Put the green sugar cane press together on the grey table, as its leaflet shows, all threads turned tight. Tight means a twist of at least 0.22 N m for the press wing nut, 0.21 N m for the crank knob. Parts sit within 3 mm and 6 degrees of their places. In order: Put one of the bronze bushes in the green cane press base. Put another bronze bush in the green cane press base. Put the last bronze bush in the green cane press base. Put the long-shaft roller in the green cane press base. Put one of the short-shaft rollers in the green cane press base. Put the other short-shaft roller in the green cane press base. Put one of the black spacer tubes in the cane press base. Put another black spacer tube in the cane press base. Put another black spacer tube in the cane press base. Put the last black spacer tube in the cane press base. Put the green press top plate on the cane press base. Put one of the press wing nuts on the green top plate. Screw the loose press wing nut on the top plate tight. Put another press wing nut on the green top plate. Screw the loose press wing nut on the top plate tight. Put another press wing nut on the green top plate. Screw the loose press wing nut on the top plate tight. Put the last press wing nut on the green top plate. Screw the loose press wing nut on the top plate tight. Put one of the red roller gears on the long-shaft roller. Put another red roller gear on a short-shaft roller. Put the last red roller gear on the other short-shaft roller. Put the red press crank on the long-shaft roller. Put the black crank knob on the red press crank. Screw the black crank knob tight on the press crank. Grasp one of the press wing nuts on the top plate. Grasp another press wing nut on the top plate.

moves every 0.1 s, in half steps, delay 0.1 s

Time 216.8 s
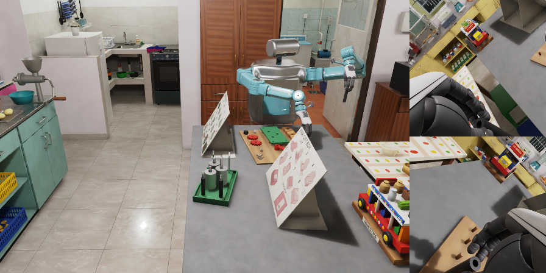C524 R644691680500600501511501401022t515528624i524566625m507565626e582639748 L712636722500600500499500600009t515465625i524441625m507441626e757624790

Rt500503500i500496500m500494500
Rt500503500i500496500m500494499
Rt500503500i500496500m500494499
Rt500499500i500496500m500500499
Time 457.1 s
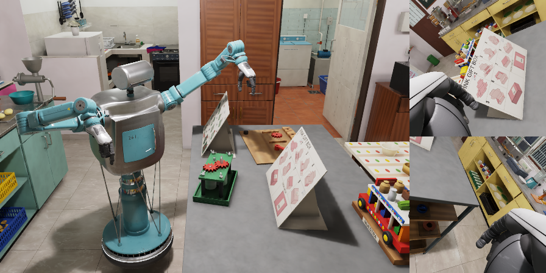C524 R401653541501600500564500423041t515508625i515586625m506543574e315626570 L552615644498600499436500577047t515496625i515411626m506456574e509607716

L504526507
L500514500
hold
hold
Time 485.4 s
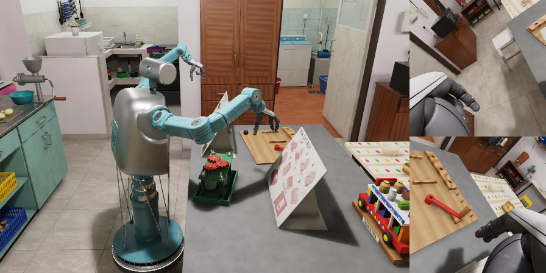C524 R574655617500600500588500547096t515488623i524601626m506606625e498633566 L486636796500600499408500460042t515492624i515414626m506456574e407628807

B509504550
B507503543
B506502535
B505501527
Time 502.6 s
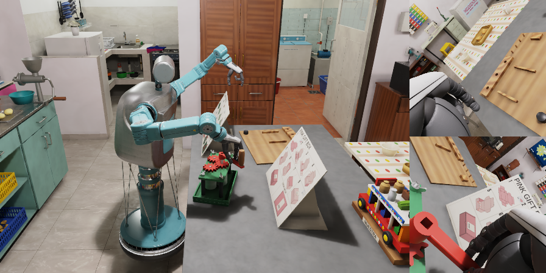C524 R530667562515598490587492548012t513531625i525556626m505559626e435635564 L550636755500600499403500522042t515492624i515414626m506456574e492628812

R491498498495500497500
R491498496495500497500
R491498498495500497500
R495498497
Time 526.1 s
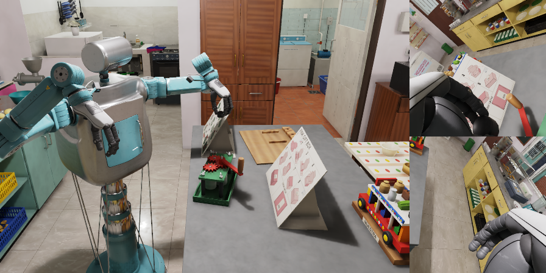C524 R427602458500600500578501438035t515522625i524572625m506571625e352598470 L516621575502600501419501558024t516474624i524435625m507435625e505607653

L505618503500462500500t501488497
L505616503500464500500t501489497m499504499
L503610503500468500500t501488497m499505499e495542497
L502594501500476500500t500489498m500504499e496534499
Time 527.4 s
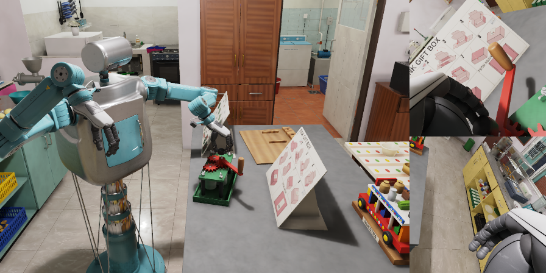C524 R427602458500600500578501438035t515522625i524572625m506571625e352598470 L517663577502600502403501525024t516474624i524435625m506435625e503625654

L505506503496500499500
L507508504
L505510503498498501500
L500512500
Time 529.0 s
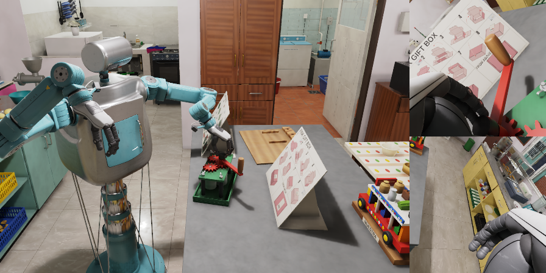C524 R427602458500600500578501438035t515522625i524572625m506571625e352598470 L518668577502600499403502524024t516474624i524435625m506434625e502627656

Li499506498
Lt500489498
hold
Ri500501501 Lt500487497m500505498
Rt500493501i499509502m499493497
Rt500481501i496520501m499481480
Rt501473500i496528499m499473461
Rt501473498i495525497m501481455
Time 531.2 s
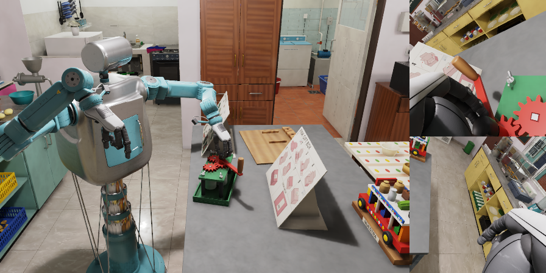C524 R435607465504600506577501436058t515495624i515592625m506544575e356601469 L518668577501600499444502583024t516474625i523435625m507434626e498621671

R549534542512502490500t500506500i500494500 L502502501498586501500t499498500i500501500
R553536543511502489500t500506500i500494500 L502502501498588501500t499496500i500502500
R556538545511504489500t500506500i500494500 L502502499498592501500t499492498i499504499m500504499
R559540550513504488500t500506500i500495500 L499502498498598501500m500503499
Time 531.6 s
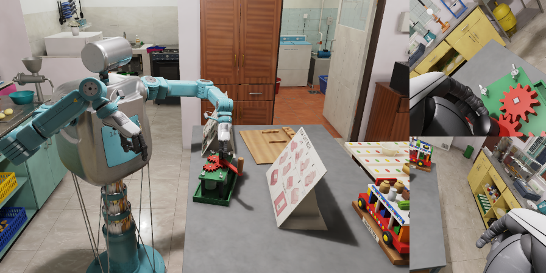C524 R447614475512598514576500434047t515502624i515585625m506544575e361605469 L518668577499600498505502600026t516475625i524434626m507434625e499620670

R565544555515504488500t500506500i500495500e536524504 L499502498500608500500t499494499
R570548558515504486500t500505500i500495500e541526507 L499500498500616500500t499495499
R570550558515504486500t500505500i500495500e544532509 L499500498498620501500t499493499e521492380
R570550559515506486500t500505500i500495500 L500500500500620500500
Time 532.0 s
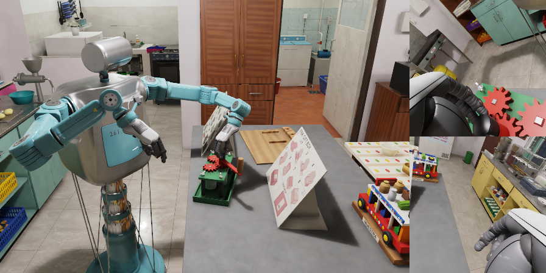C524 R461624487521595524573501432037t515509624i515578625m506544575e370611470 L518668577498600498574503568025t516474625i524434625m507434625e504624652

R570548559514506484500t500504500i500495500 L500500500499620498500t499493498
R570548559516504483500t500504500i500495500 L499500498500620500500t499496499i500503499m500502499e496464389
R570548559516504483500t500504500i500495500 L499500498502620499500t500499500i500501500m500501500e492442403
R570550559514506484500t500505500i500495500 L500498500501590498500t500501500i500499500m500499500e495446435
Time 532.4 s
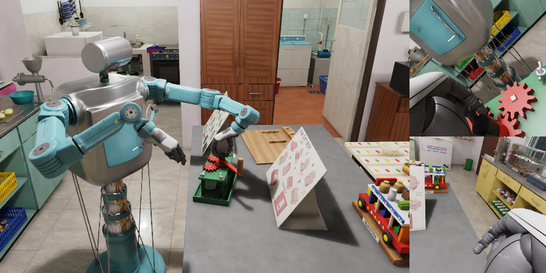C524 R476634500533588534571501430029t515514624i515573625m506544575e380619474 L518669577497600498599503486025t516474624i524434625m507434625e505619628

R570550559514506484500t500505500i500495500 L501500502502502499500t500502500i500499500m500499500
R571550561515504486500t500505500i500495500 L501500502502422499500t500502500i500498500m500498500e510496551
R571548563512504484500t500505500i500495500 L502500501502388499500t500503500i500497500m500497500
R571548561512506484500t500504500i500495500 L500498500502382499500t500504500i500496500m500496500
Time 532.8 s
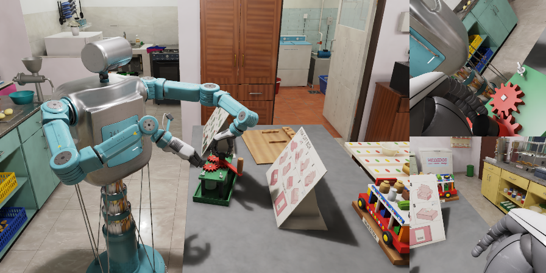C524 R492645513543580542568501427021t515519624i516567625m506544575e391629481 L518669577498600500597502477029t516476625i524432625m507432625e506613626

R570550559514506484500t500504500i500495500e545544550 L498498501500382500500i499496500e502498620
R570550559514504484500t500504500i500495500e542542555 L498498501499382498500i500498500
R569550562514504482500t499505500i500495500e540544562 L498498501502380499500t499500500
R565546557512506484500t499505500i500495500 L498498501500384500500
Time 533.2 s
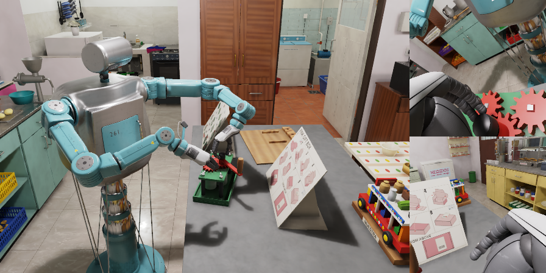C524 R508655527553570548566501425014t515524624i516561626m506544575e401639492 L518669577500600500580500560037t516479625i524428626m507428625e506612649

R552538544509506487500t500505500i501495500 L498498499498398501500
R540530533508504490500t500505500i501494500 L499498498498410501500
R531522523506502492500t500505500i500494500 L499498498498418501500
R521514515503502495500t500505500i500495499 L498500501501420502500
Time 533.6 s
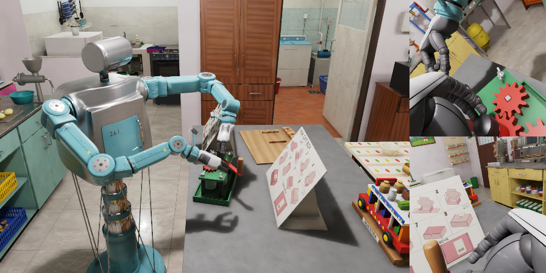C524 R520663538561560551564501423005t515530624i516556626m506544575e408646505 L518668577500600500515500599036t515479625i524428626m507428625e501610667

R513510511501502496500t500505500 L498500501501422502500
R511508509t500505500 L498500499500422500500t500495500i500505500m500505500
R513504509t500505500 L501500498500414500500t500494500i500506500e506510490
R513500511502500499500t500505500 L504498499500406500500m500505500
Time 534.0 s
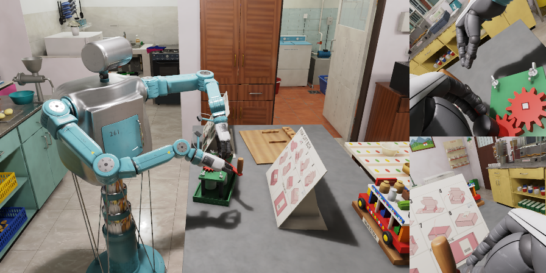C524 R524666541563558551563500422000t515535624i517550625m506544575e410648509 L518668577499600501458499591035t515478625i524429626m507429625e500608670

R513500511t500505500e513488509 L502500499500396500500t500496499
R515498510t500506500e514480506 L502498499499394498500t501490497i499504498m499504498
R513500511t501505498i501496499m500500499e514482506 L501498498499460498500t502483495i499507497m499506497
R510500508m500500497e512486505 L501500498500552500500t503485496i499506498
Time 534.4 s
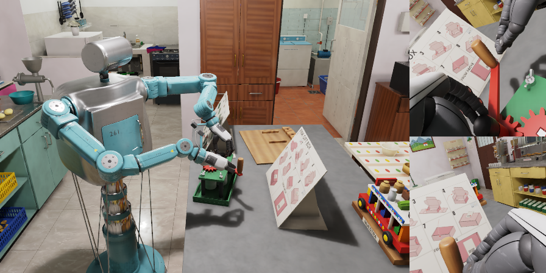C524 R527665543564557552563500422000t515539625i517552625m506544575e413645511 L518668577499600500408499539026t514474624i524433625m507434625e504610660

R508500506t501504498e509488502 L502498499500594500500t503483496i499506499
Rt500504499m500500497e506490498 L501498498498596501500t503481495i499508498m500506498e480482549
R502500499i500496499m500500497 L501498498498590501500t501482495e488472530
R500500500m500500497 L501498498498584501500i499510498m500507498
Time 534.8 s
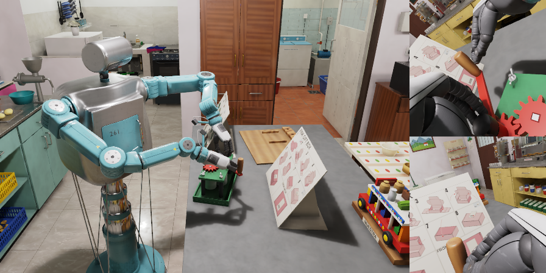C524 R529666545564557552563500422000t515540624i517551625m506544572e415643512 L518668577499600501439499579023t516472624i524433625m506435624e501609669

L501498498498578501500t501484495i499509498m500506498
L499498498498576499500t500486497i499507499m500505499
Rm500500499 L499498498498580499500t500488497i499506499m500504499
L499498498500584500500t500489497m500503499e515506463
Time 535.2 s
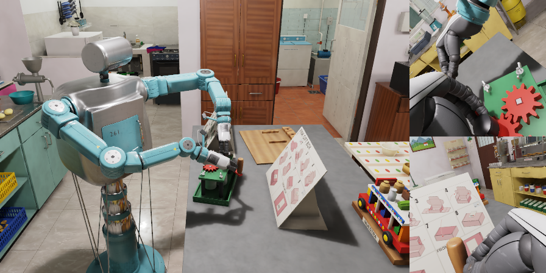C524 R529666545564557552563500422000t515539625i517551625m506544569e415643512 L518668577499600500494500600023t515472624i524434625m506435624e500607669

L499498498500590500500t500492498i499504499m500502499
L499500498500602500500t499495499i499503499m501501500
Ri501497499 L498500501500614500500t499496499m501501500e523512402
L498498501500620500500i500502499
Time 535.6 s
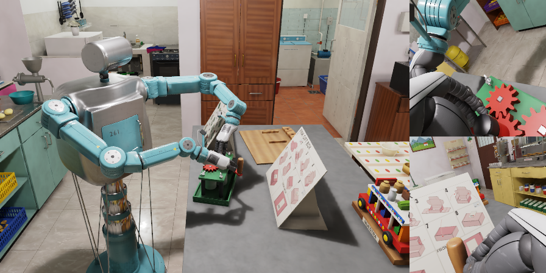C524 R529666545564557552563500422000t515539625i517551625m506544568e415643512 L518668577499600500557500582024t515473624i524433625m506434625e504610657

L498498501499620498500t499496499i500503499m500501499e510502385
Rt500503499i500501500m500500501 L498500501499620498500
Rm500500503 L499498502501620498500t499497500i500502500e493494392
Rt500503499m500500504 L499498502502620499500t500499500i500501500m500501500
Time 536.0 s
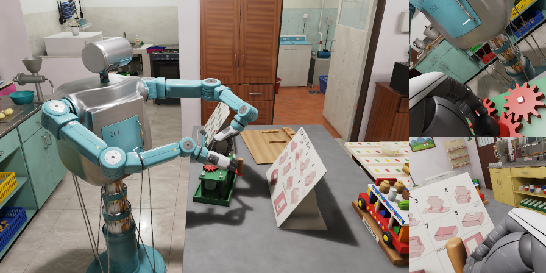C524 R529666545564557552563500422000t515539625i517550625m506544568e415643512 L518668577499600498600501508025t515473624i524433625m507434625e507611634

Ri500502500 L501498502504590499500t500501500i500499500m500499501
Rm500500502 L501500502504502499500i500498500m500498501
Rm500500502 L501500504501422498500t500502500i500497500m500497500e511502553
L501500504502388499500t500502500i500497500m500497500
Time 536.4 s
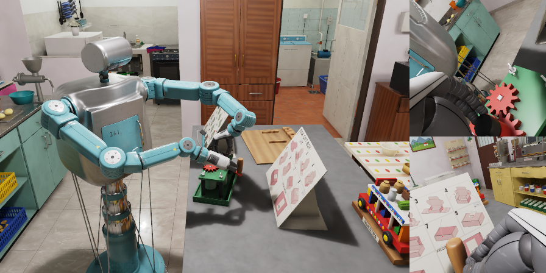C524 R529666545564557552563500422000t515538625i517550625m506544572e415643512 L518668576499600499591501458028t515475625i524432625m507433626e505611622

L501500502502382501500t500504500i500497500m500496500e507498602
Rt500503499 L500500500502380501500
L500500500500380500500t500502500
L501500502500380500500e482488617
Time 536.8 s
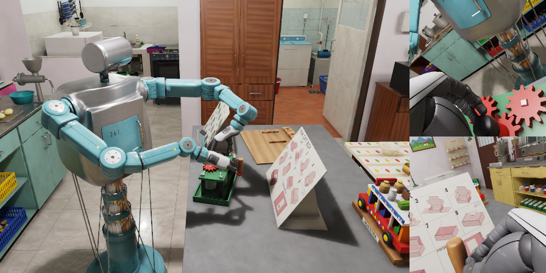C524 R529666545564557552563500422000t515538625i518550625m506544574e415643512 L518668577500600500591500541035t515478625i524428625m507429626e507611643

L501500502500386500500
Rt500504499 L498498501498400501500e478480577
L498498501498414501500
L500500500498422501500
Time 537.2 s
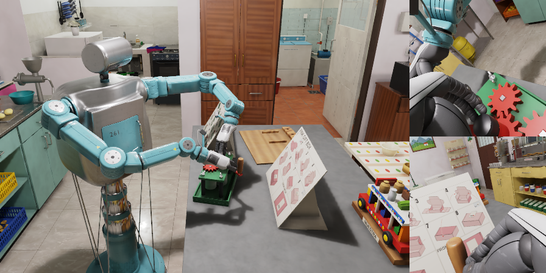C524 R529665545564557552563500422000t515538625i518550625m506544574e415643512 L518668577500600501532499595036t515479625i524428625m507428626e503607663

Rt500503499 L500502500501424502500e490482524
L498500501501426502500
L498500499500424500500t500496500i500503500m500504500e496508507
L500500500500418500500t500494500i500505500m500506500e501532498
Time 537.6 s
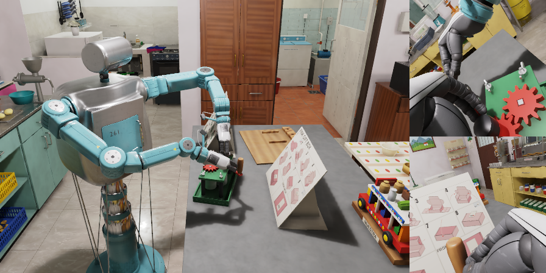C524 R529666545564557552563500422000t515538625i518550625m506544574e415643512 L518668577499600500476499597036t515479625i524428625m507428626e500604669

Rt500504499 L504500499500412500500t500494500i500505500e508540485
Rm500500499 L504500499500404500500t500497499i500501500m500502499
R501500498 L502500499500392500500t501492498i499503499m500504498
L502496499499406498500t501487496i499505498m500506497
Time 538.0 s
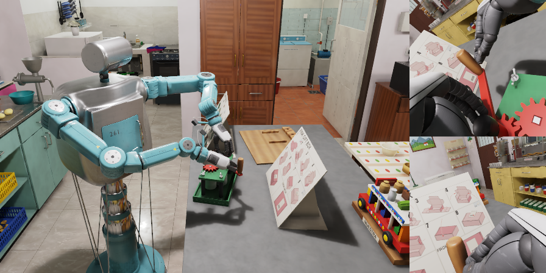C524 R529666545564557552563500422000t515538625i518550625m506544573e415643512 L518669577498600500422498563027t515474625i524432625m507433626e502610666

Rt500503499 L501496498499448498500t502485497i499506499m500506498
Lt503484496i499506499m499507498
Lt504484496
Lt503486496m499505498
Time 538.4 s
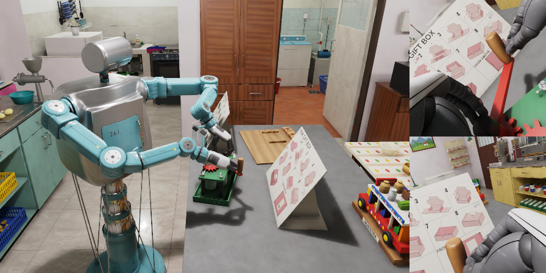C524 R529666545564557552563500422000t515538625i518550625m506544573e415643512 L518668577499600499403499524024t513473624i524434625m507435625e505612656

Lt503488497i500504499m500503499
Rt500504499 Lt503490498i500502499
Lt502491498m500502499
Lt502492498
Rt500503499 Lt502493498m500501499
Li500502500m500502499
Lt502491498
Lt502488497i499504499m500504499
R500500500t500504499 Lt503487497
Lt503486497i499505499m500505499
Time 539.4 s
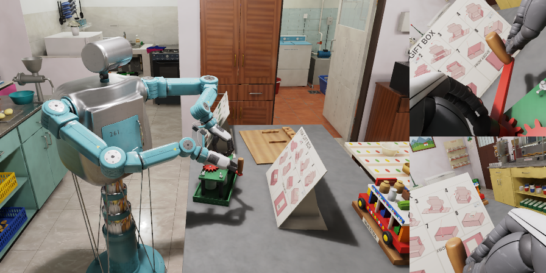C524 R529666545564557552563500422000t515538625i518550625m506544573e415643512 L518668577499600499403499524024t514473624i523434625m506435625e505612656

hold
Rt500503499 Lt502487497
Lt502489497i500504499m500504498
Lt502491498i500503499m500503499
Lt502492498i500502499m500502499
Rt500504499 Lt502493499i500501500m500501500
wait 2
Lm500502499
Rt500503499 Lt502494499m500501499
Lt502495499i499501499
Lt502496499i499500500
Lm501500500
L501498498500528500500t502493499i500501500m500501500
Rm500500499 L501500498500574500500t502491498i500503499m500502499
L502500499500600500500t502490498m500503499
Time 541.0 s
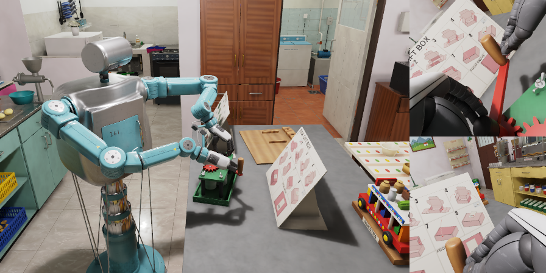C524 R529666545564557552563500422000t514538625i518550625m506544573e415643512 L518668577499600500408499538026t515474625i523433625m506434625e504612658

L502500499498598501500t500491498e479484558
L500500500498592501500t500491498i500504499m500504499
L500498500498586501500t499490498
L501498498498582501500
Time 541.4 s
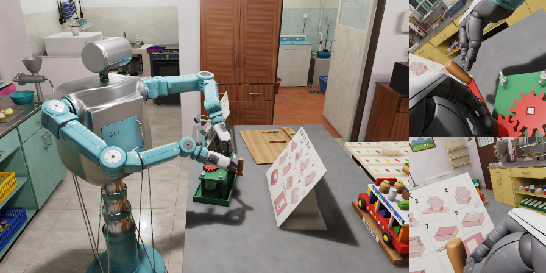C524 R529666545564557552563500422000t514538625i518550625m506544572e415643512 L518669577499600500455499589025t516473624i524433625m506434625e500610670

L501498498498580499500t499491498
L499498498498582499500t499492498
L499498498500584500500t499493498i499503499e516500460
L500498500500586500500m500503499
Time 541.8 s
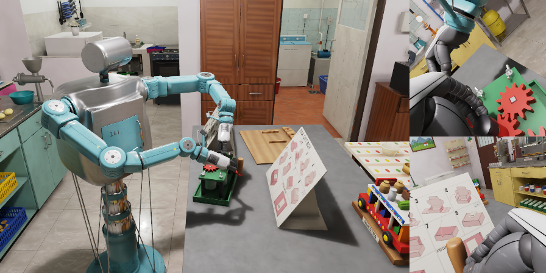C524 R529666545564557552563500422000t514538625i518550625m506544572e415643512 L518669577499600500514501599024t515473624i524433625m506434625e501610668

L500498500499598498500t499494499i499502500
L500500500499612498500t499493499i500503500
L499500498500620500500t499491498i500504499m500504498e519506389
Ri500502500 L500500500500620500500t499492498
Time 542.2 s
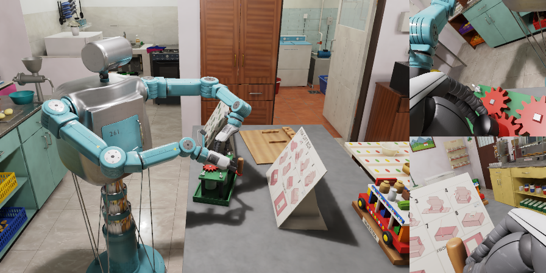C524 R529666545564557552563500422000t514538625i518550625m506544572e415643512 L518669577500600499578501563025t515473625i524433625m506434625e505613654

L500498500499620498500t499494498i500503499m500503499
L498498501501620498500t499496499i500502500m500502500e493494392
L499498502501618498500t500499500i500501500m500501500
L501498502501602498500t500500501i500499500m500499500e488478433
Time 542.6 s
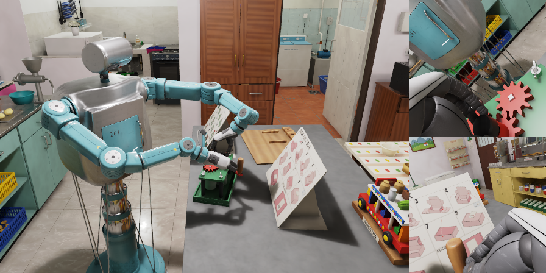C524 R529665545564557552563500422000t514538625i518550625m506544572e415643512 L518669577499600498598501479026t515474624i524433625m506434625e506613630

L502498501501522498500t500501500
L502500501503434497500t500501500i500498500m500497500e508492535
L503502503502390499500t500502499i500497500m500497500
L501500502502382499500t500504500i500496500m500496500
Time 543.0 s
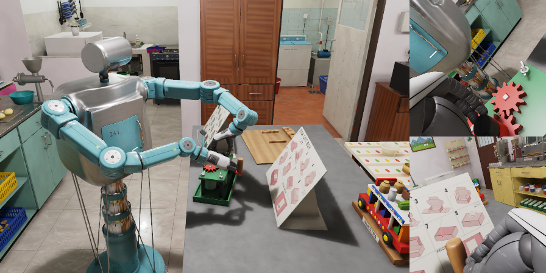C524 R529666545564557552563500422000t514538625i518550625m506544572e415643512 L518668577500600499598500483029t515476625i524431625m506432625e506610625

L498500501500380500500t500504500i500498500m500497500
L500500500500380500500t500502500
L501500502501380502500m500499500e484492616
L501500502501382502500i500499500m500499500
